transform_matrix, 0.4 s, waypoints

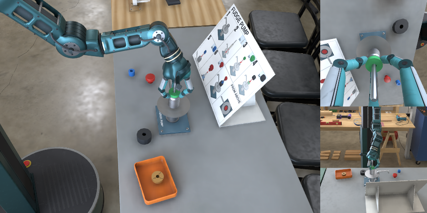R 587 -187 958, 0 0 -100, -64 77 0, 33, tips 0 -25 150, 23 13 151, -20 11 151. Base. Camera 231 -889 1817, 25 59 -77, 93 -37 2
matrix: -0.770 -0.639 0.000 0.587 -0.639 0.770 -0.002 -0.187 0.001 -0.001 -1.000 0.958; gripper: 0.033; thumb: 0.000 -0.025 0.150; index: 0.023 0.013 0.151; middle: -0.020 0.011 0.151
base: 0.000 0.000 0.000

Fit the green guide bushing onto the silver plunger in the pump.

matrix: -0.775 -0.632 0.000 0.586 -0.632 0.775 -0.002 -0.186 0.002 -0.001 -1.000 0.955; gripper: 0.022; thumb: 0.000 -0.027 0.150; index: 0.024 0.013 0.152; middle: -0.020 0.012 0.151
